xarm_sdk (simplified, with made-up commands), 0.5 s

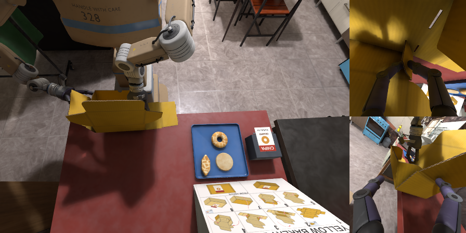R 330 -141 91, 26 96 -11, 77 -14 63, 116, tips 0 -61 146, 0 71 144. L 423 93 63, 58 -1 -82, -38 88 -28, 0, tips 0 6 144, 0 -7 145. Base. Camera 713 211 800, -37 6 -93, 5 100 5
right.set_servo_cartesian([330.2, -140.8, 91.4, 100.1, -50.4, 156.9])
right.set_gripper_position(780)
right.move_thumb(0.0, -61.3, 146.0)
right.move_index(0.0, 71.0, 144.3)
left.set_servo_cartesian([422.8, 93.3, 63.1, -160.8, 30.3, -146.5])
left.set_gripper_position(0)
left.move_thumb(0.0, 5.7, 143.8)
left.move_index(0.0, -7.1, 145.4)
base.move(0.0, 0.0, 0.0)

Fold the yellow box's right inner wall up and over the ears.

right.set_servo_cartesian([329.6, -138.8, 91.4, 100.9, -50.5, 157.0])
right.set_gripper_position(659)
right.move_thumb(0.0, -60.8, 146.0)
right.move_index(0.0, 52.5, 148.6)
left.set_servo_cartesian([421.1, 90.5, 55.3, -161.0, 29.7, -146.9])
left.move_thumb(0.0, -15.1, 132.1)
left.move_index(0.0, 27.0, 123.4)
